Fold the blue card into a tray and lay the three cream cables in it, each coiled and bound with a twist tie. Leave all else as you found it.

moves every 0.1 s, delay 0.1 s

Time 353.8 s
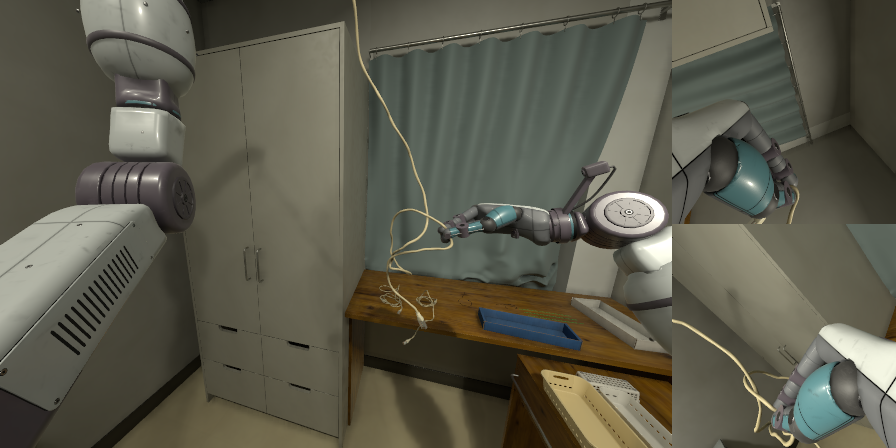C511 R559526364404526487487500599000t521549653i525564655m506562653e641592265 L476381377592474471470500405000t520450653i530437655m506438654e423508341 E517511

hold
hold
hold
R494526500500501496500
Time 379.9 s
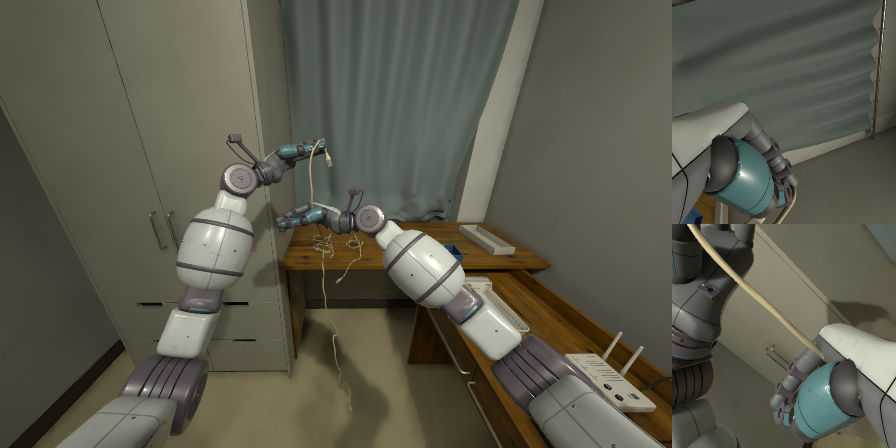C522 R462562399408519467466500594000t521555651i531567655m506560653e591603316 L488511422596472507507499400000t520450653i530437655m506438654e421612316 E500523

Rt499497500i500500499
Rt500499500i500500499
Rt501504498i500497499m500499499
Rt502517493i499489496m501494497
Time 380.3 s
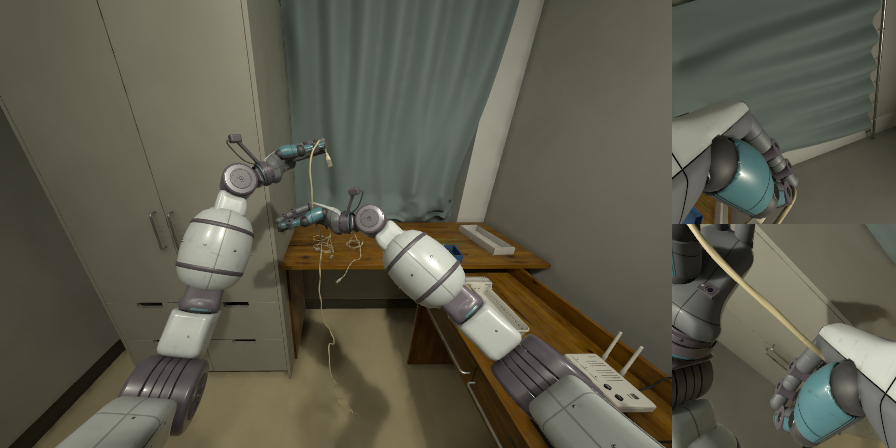C522 R462562399408519467466500594000t520551652i531567654m505564655e591603316 L488511422596472507507499400000t520450653i530437655m506438654e421612316 E500523

Rt504528487i499481492m501490495
Rt504525489i499484493m501491496
R500502503t502516493i498490495m501495497 L500498498
R501516520499502503500t501504498i495498499m501498499 L499485482500506498500
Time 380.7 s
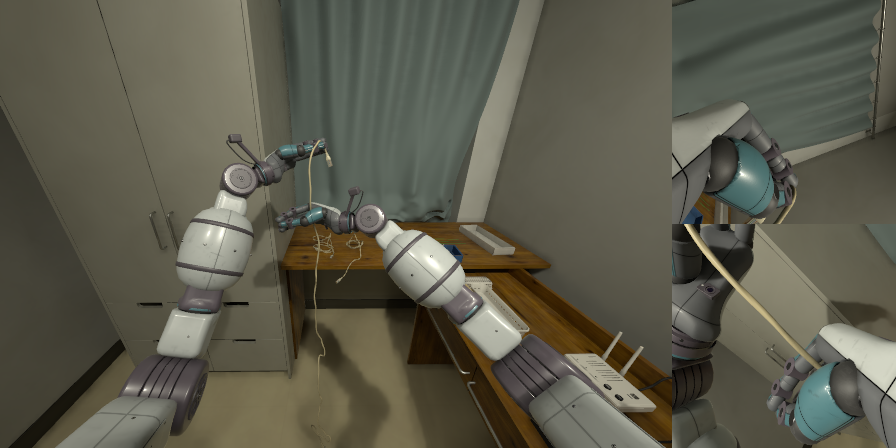C522 R462562399408519467466500594000t521558649i535562653m505561653e591603316 L488511422596472507507499400000t520450653i530437655m506438654e421612316 E500523

R502532541498504506500t500497501i497502501m501500500 L497470462501513497500
R503539555498507506500t499490503i498504502m500502501 L495467450502517497500
R504533560498510506500t501501499i499495498m500495499 L494471446502517499500
R506521562499513504500t503514494i498486494m501490497e473497509 L493482443502515502500
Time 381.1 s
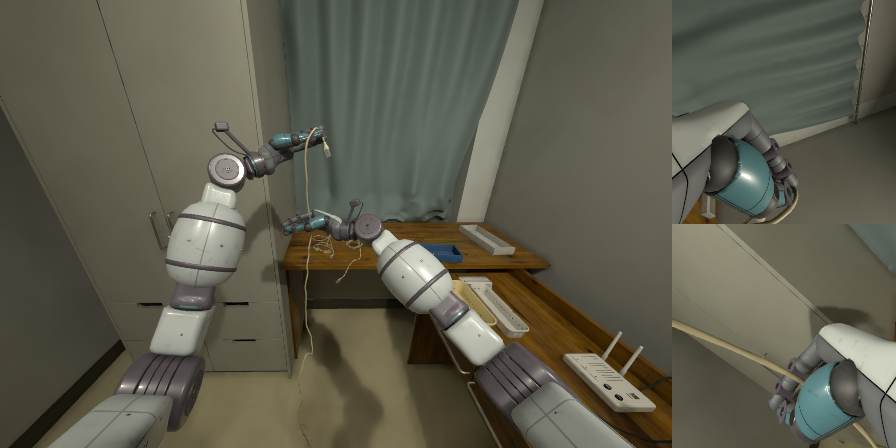C522 R463570411406513469469500595000t520560648i532565654m505563654e582609316 L488503411595469496495499400000t520450653i530437655m506438654e419610317 E500523

R507508563500515501500t505523489i497480491m501488495 L492492441503513505500
R507488560501515497500t505524489i496482491m502489494 L493509443503512509500
R505475554500513494500 L493523448503510512500
R505458547501511489500t504519491i495487493 L494538458503508514500
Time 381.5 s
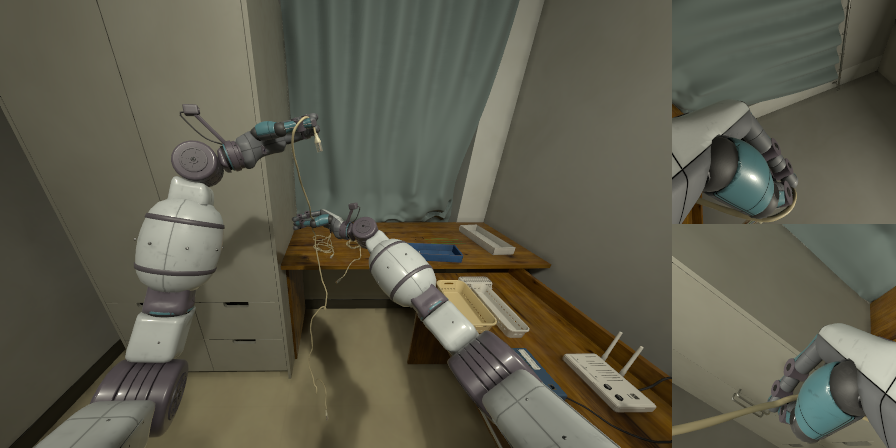C522 R466576440401510488488500599000t520563647i535559652m504559653e571604321 L485499384594475475474501403000t520450653i530437655m506438654e411611313 E500523

R505448539501508484500t504516492i495490495 L495547466504507515500
R505441528501505479500i494492496e496419524 L496553475503505517500
R505441519501503474500e492413520 L495553482503503519500
R506441511501502471500t504514493i494489494e486412514 L494551489503501519500
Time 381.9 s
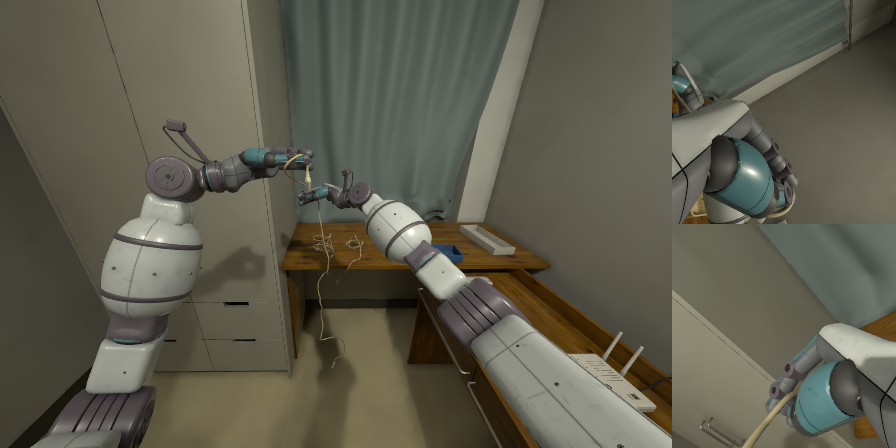C522 R468560455403525498498500600000t522569645i535556651m505557652e567577332 L483515370594493466466500406000t520450653i530437655m506438654e400617304 E500523

R506443505500501470500i496487493e478413508 L493550496503500519500
R509444497500501469500i498485493 L491551503503498519500
R512445489500500468500 L488549511504496518500
R515445478501500469500 L486547520505494516500
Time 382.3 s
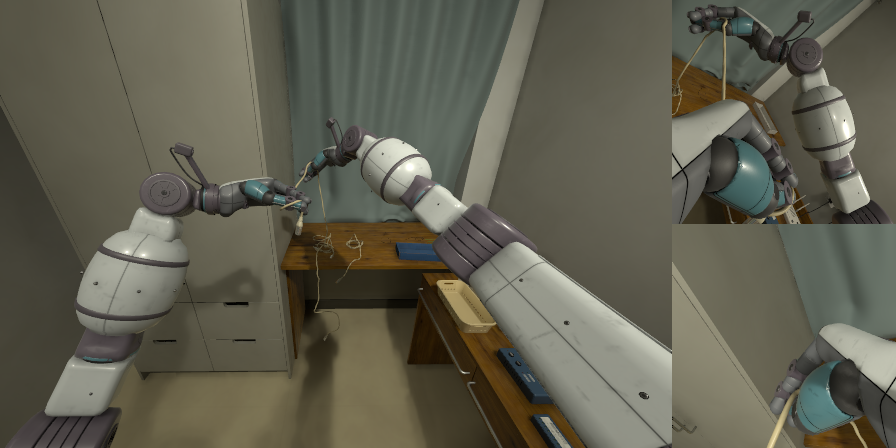C522 R471538460421561500500500600000t519571645i531560652m505558653e560542336 L480537367592519466466494406000t520450653i530437655m506438654e389618297 E500523

R516446468501500469500i498484492 L485546528505491514500
R517452457500500472500 L486543538505489511500
R515457448499499476500e516460487 L487536547505488506500
R511468441499499483500i496486493e532474489 L491529555504490501500
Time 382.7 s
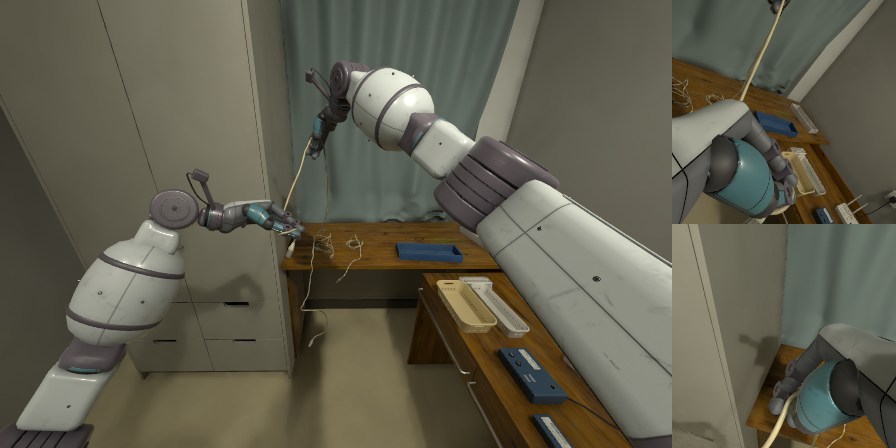C522 R480514447458591501500499600000t520570645i533559652m505557652e557518332 L474560379588542479479495402000t520450653i530437655m506438654e383618292 E500523

R506477436499500490500e541485490 L497520559502492498500
R500494433i496487493e543499494 L504509562501494497500
R494503432498498499500e539507495 L508497562501496497500
R486516435498495505500i497486493e537519498 L514485558501497497500
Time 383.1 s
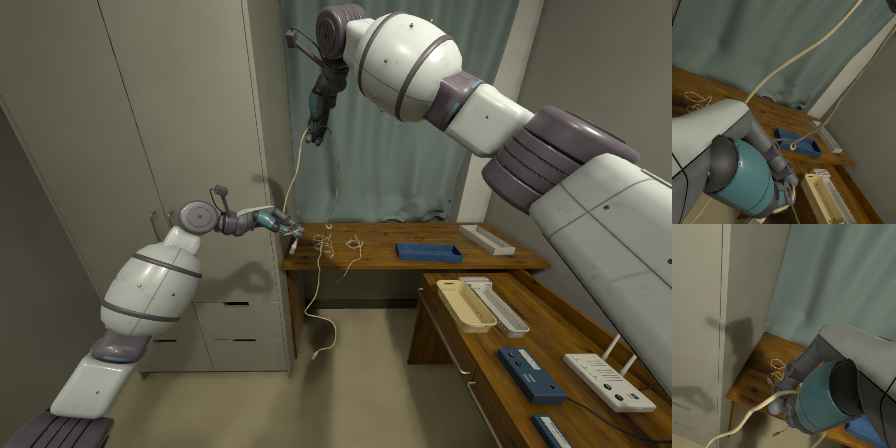C522 R483505421474596502502498600000t520571645i532559652m505557652e573511328 L471569403590542490489499401000t520450653i530437655m506438654e390618297 E500523

R480527440497492512500t507512494i500484492e538535500 L518476553500498496500
R477537451496488519500e536552503 L522468544500498494500
R477541462495485523500 L523463534500499492500
R479547474494484526500 L522461524500499492500
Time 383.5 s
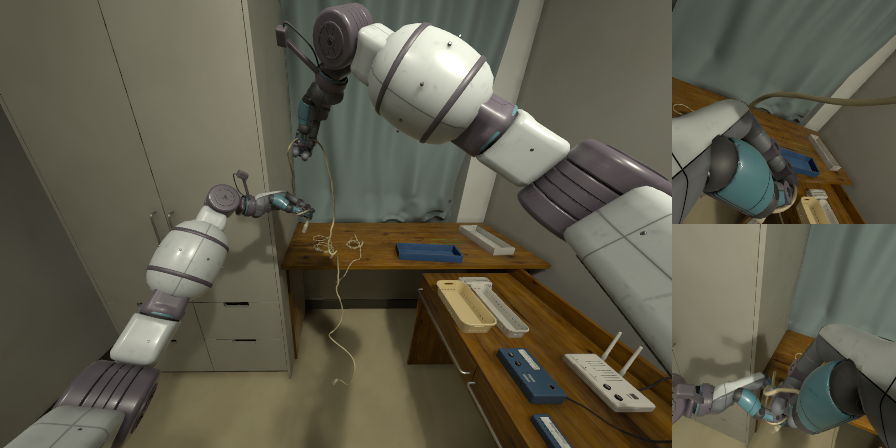C522 R476514397461592498493498600000t518571645i529560652m505557652e589524328 L478561425593536491490500400000t520450653i530437655m506438654e403608312 E500523

R480546482493484527500 L519457516500499492500
R484548491492486528500 L515454506499498491500
R486551499491489529500e510584490 L512454498499499491500
R491555509490493530500e506586485 L508452489499500491500
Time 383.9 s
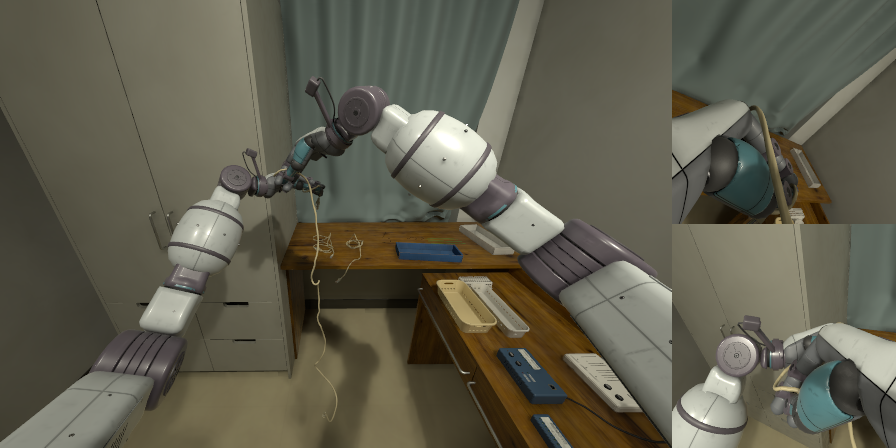C522 R467529389437576484474500597000t518571645i529560652m505557652e597554327 L485546431596527491490500400000t520450653i530437655m506438654e411599320 E500523

R495556518489496530500e499586481 L504450483499500490500
R500559525488498530500e491588478 L500450478499499490500
R502556527489500529500e484583475 L497452476500500491500
R503539519493501521500e486557481 L497467483500500494500
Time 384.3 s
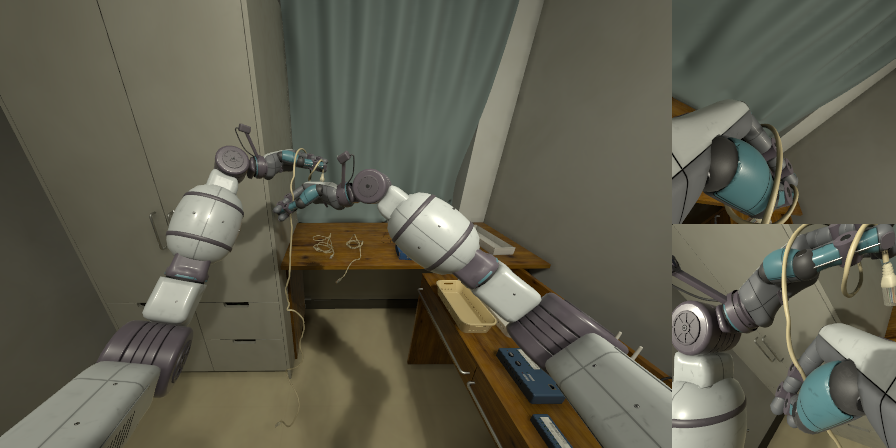C522 R463553395413537468465500594000t518571645i529560652m505557652e596588321 L488522425599512492492500400000t520450653i530437655m506438654e413596322 E500523

R502516507e493526490
hold
L500501499
hold
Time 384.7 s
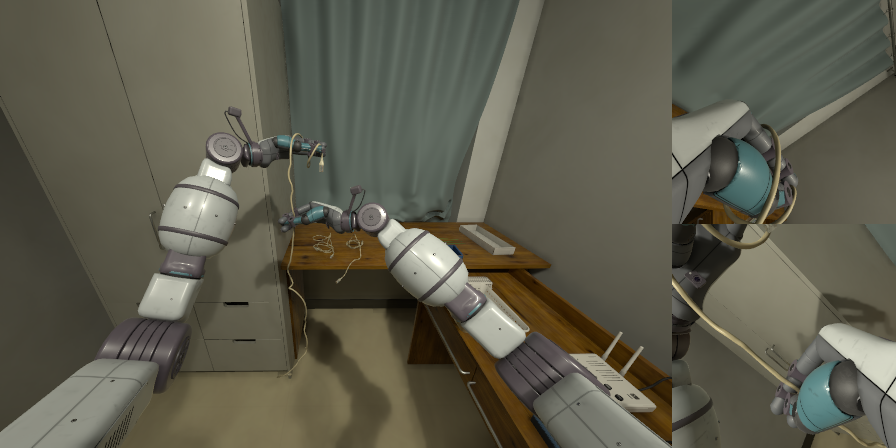C522 R464561399408519466466500594000t518571645i529560652m505557652e593602316 L487513421599507492492500400000t520450653i530437655m506438654e413595322 E500523

hold
R500501501
hold
R500501500
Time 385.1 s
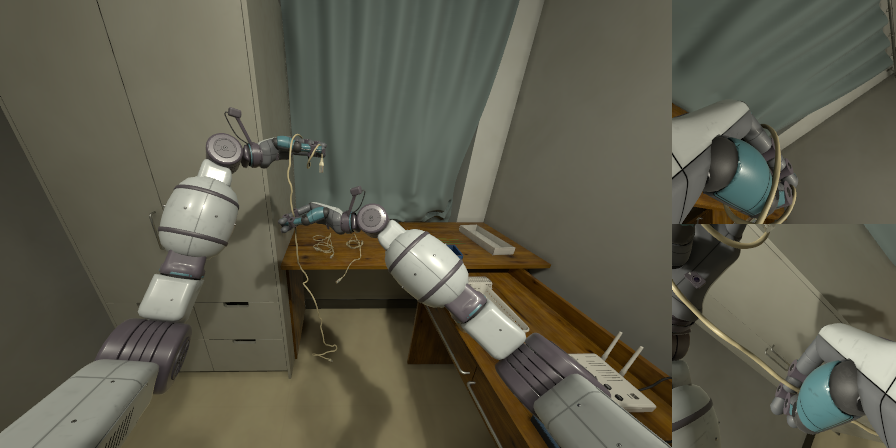C522 R464562399408519467466500594000t518571645i529560652m505557652e593602316 L487514421599507492492500400000t520450653i530437655m506438654e413595322 E500523

hold
hold
hold
hold
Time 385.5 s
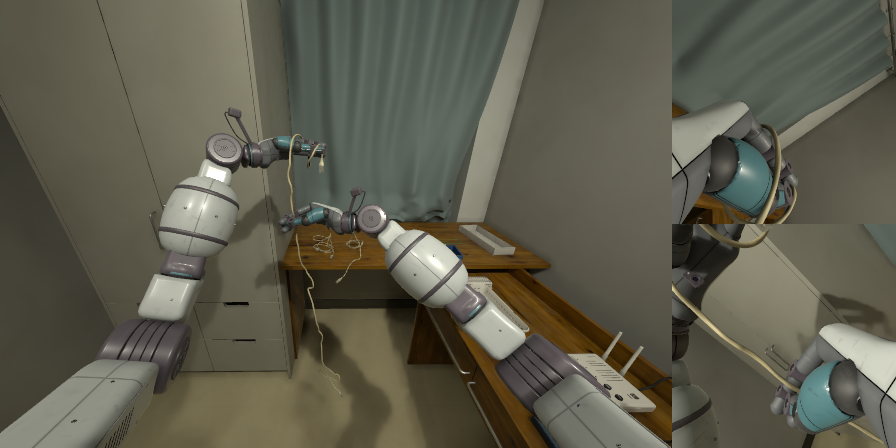C522 R464562399408519467466500594000t518571645i529560652m505557652e593603316 L487514421599507492492500400000t520450653i530437655m506438654e413595322 E500523

hold
hold
hold
hold
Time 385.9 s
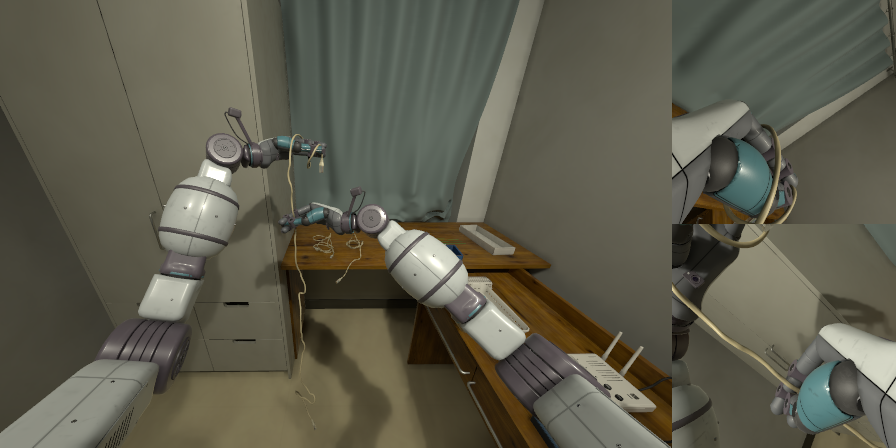C522 R464562399408519467466500594000t518571645i529560652m505557652e593603316 L487514421599507492492500400000t520450653i530437655m506438654e413595322 E500523

hold
hold
hold
hold
